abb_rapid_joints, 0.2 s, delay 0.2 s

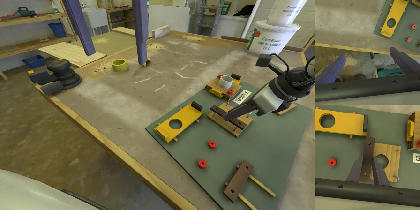R joints 113 43 -113 101 -72 57 -5, 522 -121 959, 22 35 -91, 85 -53 0, 27. L joints 154 37 -122 93 -42 101 -134, 384 215 1190, 0 0 -100, 0 -100 0, 128. Torso joints 327. Base. Camera 148 27 1300, 68 24 -69, 33 -94 0
T_ROB_R: MoveAbsJ [113.2,42.5,-112.9,100.8,-72.2,56.6,-5.3], vmax, fine, tool0;
T_ROB_R: g_MoveTo 26.6;
T_ROB_L: MoveAbsJ [154.1,37.3,-122.2,93.2,-42.2,100.7,-134.0], vmax, fine, tool0;
T_ROB_L: g_MoveTo 128.0;
Set_torso [326.9];
Set_base [0.0,0.0,0.0];

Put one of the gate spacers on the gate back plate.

T_ROB_R: MoveAbsJ [111.3,42.5,-113.6,101.2,-74.1,54.7,-4.8], vmax, fine, tool0;
T_ROB_R: g_MoveTo 0.0;
Set_base [-0.1,0.0,0.0];
